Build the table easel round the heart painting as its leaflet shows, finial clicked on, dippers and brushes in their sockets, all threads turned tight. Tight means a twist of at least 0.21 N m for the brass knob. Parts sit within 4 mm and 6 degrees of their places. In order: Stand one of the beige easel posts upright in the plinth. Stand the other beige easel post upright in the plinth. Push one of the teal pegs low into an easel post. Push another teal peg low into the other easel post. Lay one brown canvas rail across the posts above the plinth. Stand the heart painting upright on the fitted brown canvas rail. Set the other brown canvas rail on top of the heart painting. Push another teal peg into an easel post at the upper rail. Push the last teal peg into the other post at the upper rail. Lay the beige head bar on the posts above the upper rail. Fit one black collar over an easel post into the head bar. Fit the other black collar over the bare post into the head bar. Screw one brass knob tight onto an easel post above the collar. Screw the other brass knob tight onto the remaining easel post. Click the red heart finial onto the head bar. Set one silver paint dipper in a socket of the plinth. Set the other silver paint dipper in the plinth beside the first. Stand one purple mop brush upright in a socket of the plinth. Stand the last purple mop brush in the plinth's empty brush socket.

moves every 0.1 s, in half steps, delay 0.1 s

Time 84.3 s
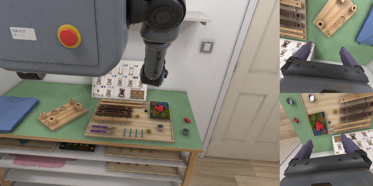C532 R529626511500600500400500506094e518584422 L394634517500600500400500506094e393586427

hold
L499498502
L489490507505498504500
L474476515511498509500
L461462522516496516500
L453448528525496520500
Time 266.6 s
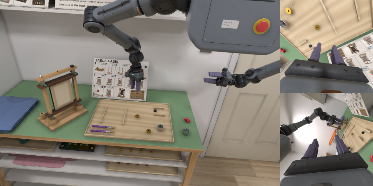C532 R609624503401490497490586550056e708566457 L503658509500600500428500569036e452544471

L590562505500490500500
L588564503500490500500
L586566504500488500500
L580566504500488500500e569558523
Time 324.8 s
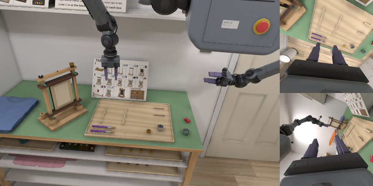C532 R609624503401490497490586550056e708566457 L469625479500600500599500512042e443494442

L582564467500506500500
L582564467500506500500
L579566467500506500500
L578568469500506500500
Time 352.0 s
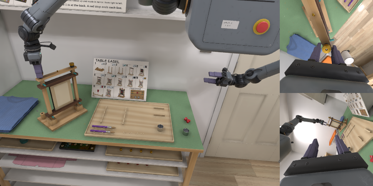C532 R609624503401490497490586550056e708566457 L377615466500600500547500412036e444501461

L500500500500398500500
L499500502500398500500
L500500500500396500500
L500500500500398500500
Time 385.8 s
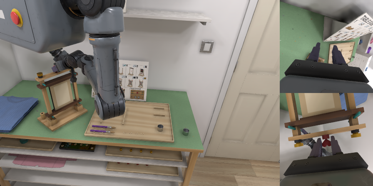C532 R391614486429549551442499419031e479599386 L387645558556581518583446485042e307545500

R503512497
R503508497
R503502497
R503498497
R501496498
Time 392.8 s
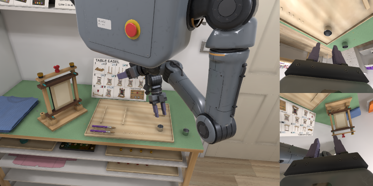C532 R484607462432551552439499421047e565598361 L541673464522589460589498545042e459576496

L504500495
L500500500
hold
hold
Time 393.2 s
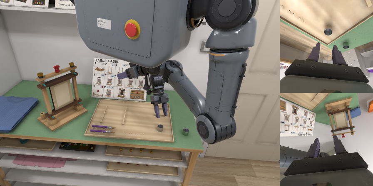C532 R484607462432551552439499421047e565598361 L542673463520590461589500545042e463575496

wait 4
L502500501
hold
hold
hold
L500510500500500500511
L500522500
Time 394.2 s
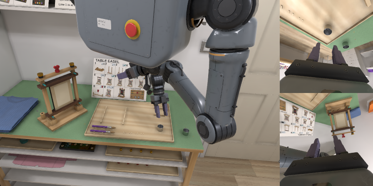C532 R484607462432551552439499421047e565598361 L542673463520590461590500545042e463575496

L498532499
L498538499
L498534499
L500526500
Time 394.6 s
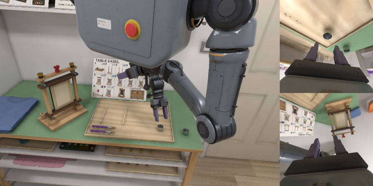C532 R484607462432551552439499421047e565598361 L542680463520590461590500545053e465577493

hold
hold
L502500501
hold
hold
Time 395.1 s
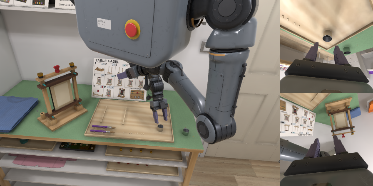C532 R484607462432551552439499421047e565598361 L542683463520590461590500545053e467578492

hold
hold
L500512500
L500524500499500502500
L500530497
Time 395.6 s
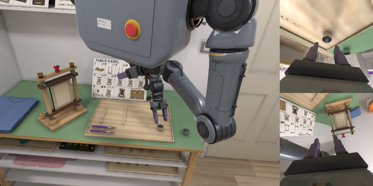C532 R484607462432551552439499421047e565598361 L542684463520590461590500545053e467578491

L500532500
L498532499
L500530500
L500526500
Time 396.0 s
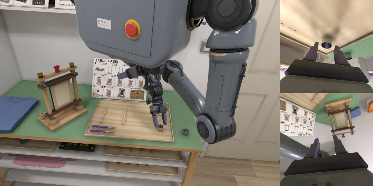C532 R484607462432551552439499421047e565598361 L542691463519590460590501545053e472580488

L500520500
L500512500
hold
hold
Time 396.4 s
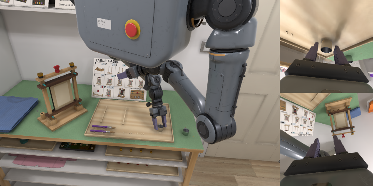C532 R484607462432551552439499421047e565598361 L542695463519590461590501545053e475581485

L500500500500500500460
L500500500500500500460
L500500500500500500460
hold
L500500500500500500463
hold
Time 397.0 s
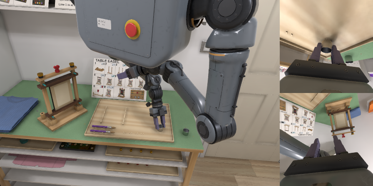C532 R484607462432551552439499421047e565598361 L542695463519590461590501545035e475581485

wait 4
L500486500
L500470500
L500450503
L500432500
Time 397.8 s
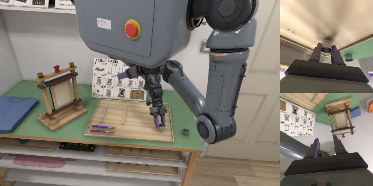C532 R484607462432551552439499421047e565598361 L542692463519590461589500545035e472581487

L500422500
L500416500
L500408500
L500404500e478468536
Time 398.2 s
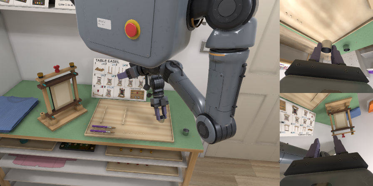C532 R484607462432551552439499421047e565598361 L542675463519590461589500545035e464576494

L501410498
L501422498
L498442499
L500462500
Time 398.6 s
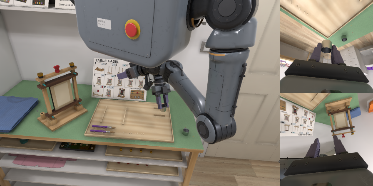C532 R484607462432551552439499421047e565598361 L542655463519590461589500545035e459570501

L500482500
hold
hold
hold
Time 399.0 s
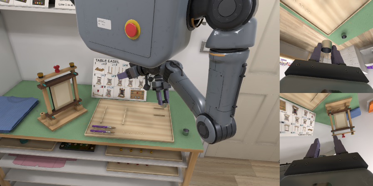C532 R484607462432551552439499421047e565598361 L542650463519590461590501545035e459569503

R500504500 L501504498
R500516500e500516500 L501516498e502516501
R500530500e500534500 L500532500e500532503
R500542500e500542500 L498544499e500542500
R500550500e501540496 L500550500e500544497
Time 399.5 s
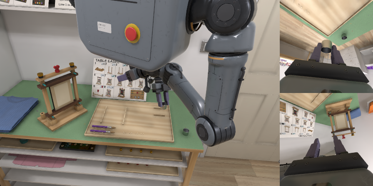C532 R484611462432551552439499421047e565602361 L542654463519590461590501545035e459572503

R500550500e501540496 L500548500e500544497
R500542500e500540500 L500540500e500540500
R500538500e500540500 L500538503e500538500
R500538500e500540500 L499538502e500540500
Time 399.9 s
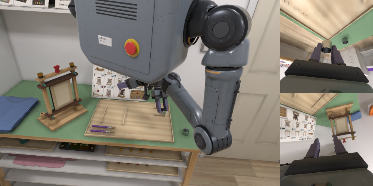C532 R484622462432551552439499421047e565611360 L542665463519590460590500544035e459582502

R500540500e500540500 L498540499e500540500
R500532500e500540503 L500532500e500538503
R500518500e501534506 L502518501e499528504
hold
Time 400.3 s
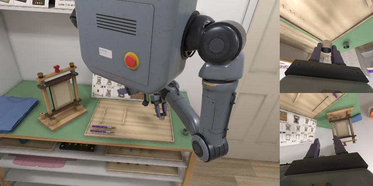C532 R484630462432551552439499421047e565620360 L542673463519590461590501545035e459591502

hold
hold
hold
hold
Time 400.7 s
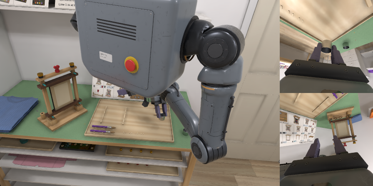C532 R484631462432551552439499421047e565622361 L542674463519590461590501545035e459592503

L495488506500498500500
L487472515
L472458534502496501500
L458448551502494501500
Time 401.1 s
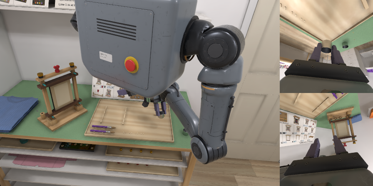C532 R484631462432551552439499421047e565622361 L540669465520590461589500546035e457591504

L443454565500494500500
L433468572500494500500
L426478574499494502500
L424482572499494502500
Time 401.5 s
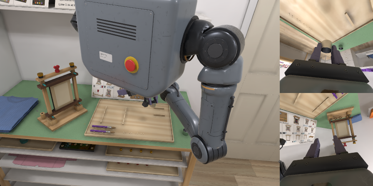C532 R484631462432551552439499421047e565622361 L526660480521590463586500550035e443583509

L423486571500494500500
L420490568500494500500
L418492567500492500500
L417494566500492500500
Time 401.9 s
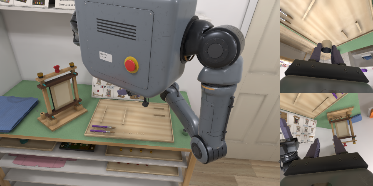C532 R484631462432551552439499421047e565622361 L509657496523590464584501554035e426575509

L415496562500494500500
L412496559502494501500
L411498556502494501500
L410498555500494500500
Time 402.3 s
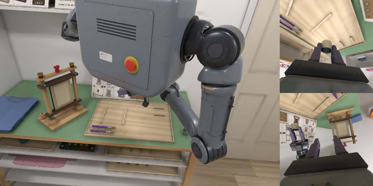C532 R484631462432551552439499421047e565622361 L489656510525591466581500559035e412567506

L410500552500494500500
L407502550500494500500
L404502547500494500500
L402502543502492501500
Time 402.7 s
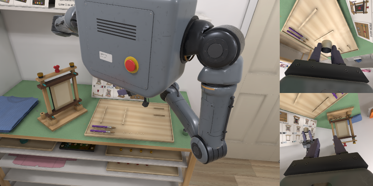C532 R484631462432551552439499421047e565622361 L469656521526590466578500562035e402560502

L401504537502492501500
L401506535500494500500
L399506531500494500500
L396506525500494500500
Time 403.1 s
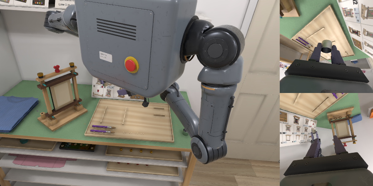C532 R484631462432551552439499421047e565622361 L447657530528590468575500567035e396554498

L395508520500494500500
L396512512500494500500
L395514504502494501500
L396516497502494501500
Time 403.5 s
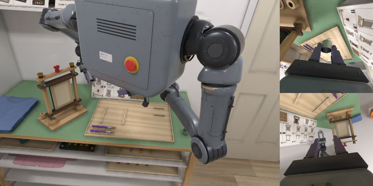C532 R484631462432551552439499421047e565622361 L423659533530590469571500570035e393552496

L398516488500492500500
L399520478500492500500
L403524466500494500500
L409526456500494500500
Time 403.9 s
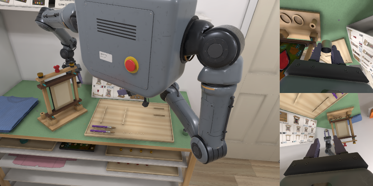C532 R484631462432551552439499421047e565622361 L400663530532590471567500574035e390551493

L417532447500494500500
L426538436500492500500
L444548430500492500500
L460554426500494500500
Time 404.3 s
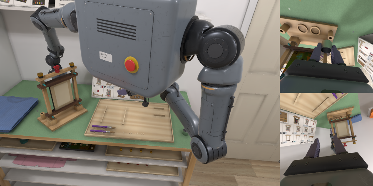C532 R484631462432551552439499421047e565622361 L382671517533590473563500577035e387550489

L484558438500494500500
L500556456
L504548477502498501500
L501538490
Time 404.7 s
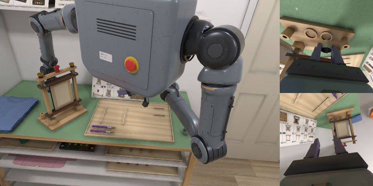C532 R484631462432551552439499421047e565622361 L380684504535590473561500579035e386554487

L498520499
hold
hold
hold
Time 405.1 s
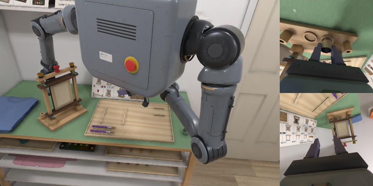C532 R484631462432551552439499421047e565622361 L379687504534590474560500580035e387558486

hold
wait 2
L503508500498500499500
L504516498
L503518500498500499500
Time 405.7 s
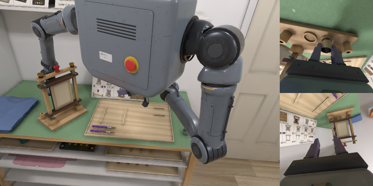C532 R484631462432551552439499421047e565622361 L380689504535590473560500580035e387559486

R500500500 L500514500
hold
L500502500
hold
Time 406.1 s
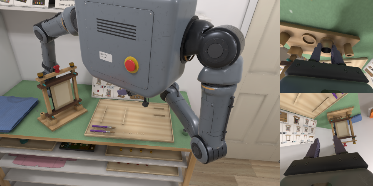C532 R484631462432551552439499421047e565622361 L380691504535590473560500580035e388563486

hold
L500504500
L500510500500500500510
hold
hold
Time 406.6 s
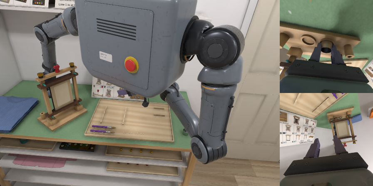C532 R484631462432551552439499421047e565622361 L380692504535590473560500580035e389564486

hold
hold
hold
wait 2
L493486505
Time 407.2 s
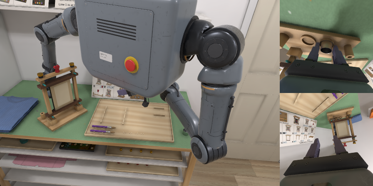C532 R484631462432551552439499421047e565622361 L380692504535590473560500580045e389565486

L487468510
L481446520
L480434533
L492430553
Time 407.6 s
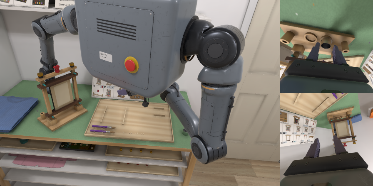C532 R484631462432551552439499421047e565622361 L377684507535590473560500580045e387559487

L511436571500500500508
L540450577
L564464574498498499500
L584476562
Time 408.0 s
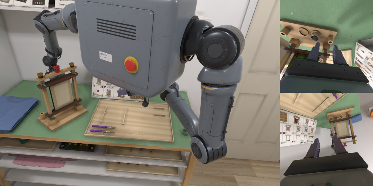C532 R484631462432551552439499421047e565622361 L382671523535590474560500580048e389554491

L593482551
L600486539
L605488527
L607490519500498500500
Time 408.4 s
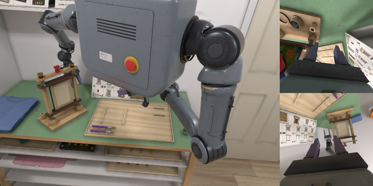C532 R484631462432551552439499421047e565622361 L403667533535590473560500580053e392554495

L609492510
L608494501
L609494494
L608496489
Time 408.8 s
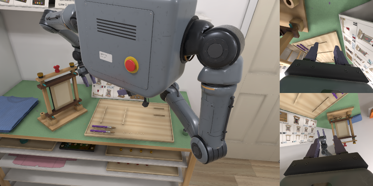C532 R484631462432551552439499421047e565622361 L427665535535590474559501581053e393553496

L607498485
L604498478500498500500
L605498473
L604500469
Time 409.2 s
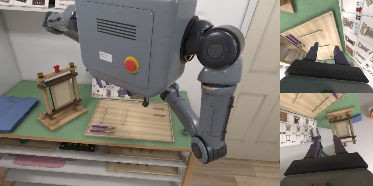C532 R484631462432551552439499421047e565622361 L451665530535590474558501581053e395555497

L605500468e524520515
L600500464e527518517
L600500461
L600502458500498500500
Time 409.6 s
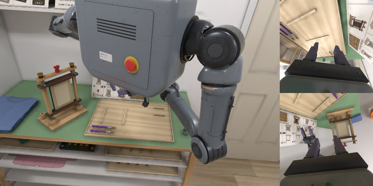C532 R484631462432551552439499421047e565622361 L474665523535590474558500581053e400560501

L600502455
L598502454
L596502453
L596504450
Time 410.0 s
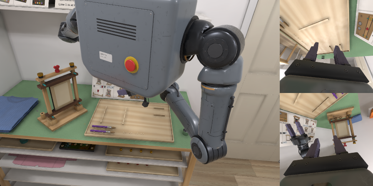C532 R484631462432551552439499421047e565622361 L496665513535590475557500582053e409568504

L596504450
L595504449500498500500
L594504446e566534511
L593506445
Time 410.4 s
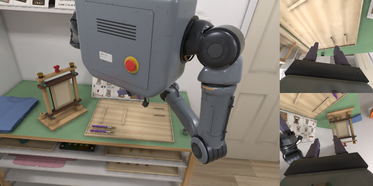C532 R484631462432551552439499421047e565622361 L517666501536590475557501582053e422577506

L593506445
L591508443
L590508442501498498500
L590510442
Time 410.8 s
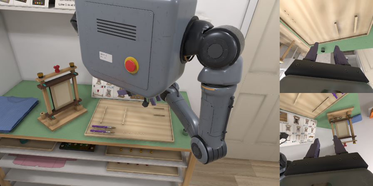C532 R484631462432551552439499421047e565622361 L538668488536590475557500582053e439585507

L588512441
L590514439
L588516438
L585522438500498500500e588516469
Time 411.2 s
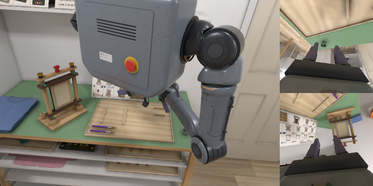C532 R484631462432551552439499421047e565622361 L558671475536590475556500583053e458592503

L583528441
L576538446
L562546450
L542540465
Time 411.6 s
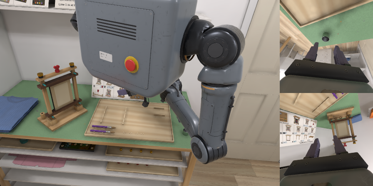C532 R484631462432551552439499421047e565622361 L576678462536590475556500583053e478596494

L525530482
L509516495
L501504498
hold
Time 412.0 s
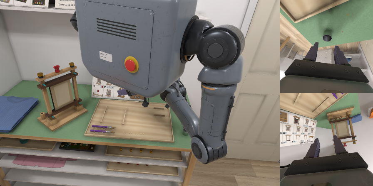C532 R484631462432551552439499421047e565622361 L581684458536590476555500583053e485598488

hold
hold
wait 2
L500512500
L501524498
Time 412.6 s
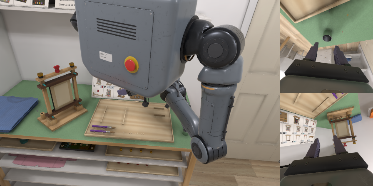C532 R484631462432551552439499421047e565622361 L581684458537590476555500583053e485598488

L500532497
L500534497
L500534500
L500530500
